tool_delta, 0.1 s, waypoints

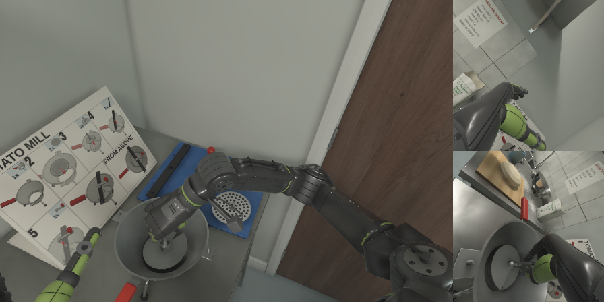R -107 601 349, -23 94 24, -77 -3 -64, 1, tips 14 35 124, 16 57 125, 7 45 63, -10 43 56, -22 42 51. L -197 314 170, -13 -12 98, 98 10 15, 96, tips 15 12 123, 21 -106 124, 4 -106 125, -13 -107 122, -28 -104 102. Camera 727, 5 68 73, 100 -7 0

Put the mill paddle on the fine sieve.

R500500500500500500508t500494500i499506500m500500500r500500500l501499501 L500499500500500500500
